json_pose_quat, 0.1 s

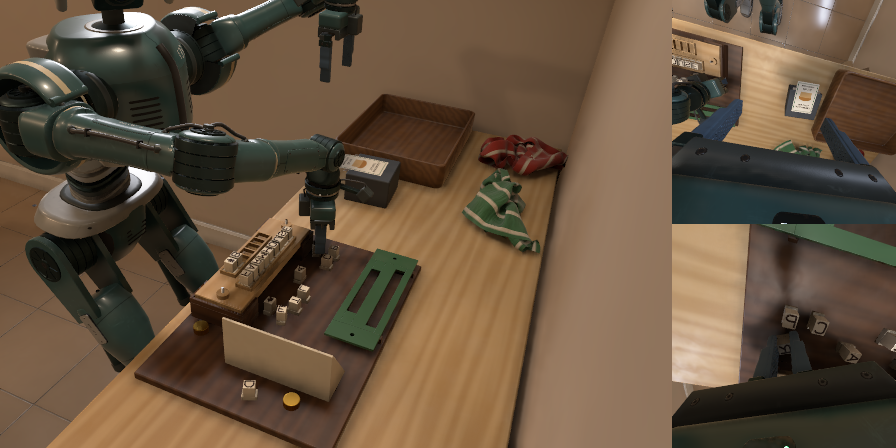R 429 56 40, 0 0 -100, 44 -90 0, 17. L 356 278 334, 0 0 -100, 0 100 0, 110. Base. Camera 781 -811 715, -29 78 -55, 92 38 6
{"right": {"position": [0.429, 0.056, 0.040], "rotation": [0.002, 0.974, 0.226, 0.001], "gripper": 0.017}, "left": {"position": [0.356, 0.278, 0.334], "rotation": [0.000, 0.000, -1.000, 0.000], "gripper": 0.110}, "base": [0.000, 0.000, 0.000]}

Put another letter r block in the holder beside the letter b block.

{"right": {"position": [0.430, 0.056, 0.066], "rotation": [0.002, 0.974, 0.226, 0.002], "gripper": 0.000}}
